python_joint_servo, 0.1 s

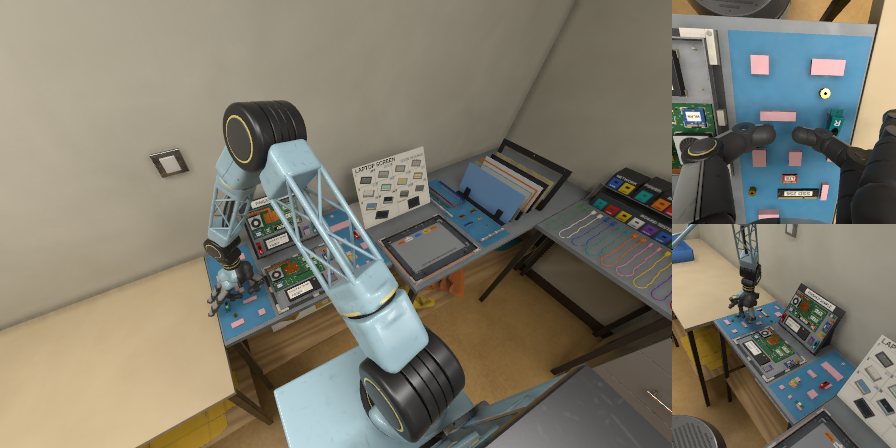R joints -11 51 18 108 -21 30 -50, 598 267 34, -12 2 -99, -2 100 2, 19, tips 0 -22 158, 30 124 157, 0 20 160, -30 122 160. Torso joints 562. Base. Camera 12 169 934, 62 -30 -72, -44 -90 0
arm.servo_j([-0.185, 0.888, 0.312, 1.880, -0.358, 0.529, -0.874])
arm.gripper.move(0.019)
arm.move_thumb(0.000, -0.022, 0.158)
arm.move_index(0.030, 0.124, 0.157)
arm.move_middle(0.000, 0.020, 0.160)
arm.move_ring(-0.030, 0.122, 0.160)
torso.move(0.562)
base.move(0.000, 0.000, 0.000)

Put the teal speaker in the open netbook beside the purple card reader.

arm.servo_j([-0.225, 0.920, 0.335, 1.807, -0.329, 0.590, -0.847])
arm.move_ring(-0.030, 0.125, 0.156)
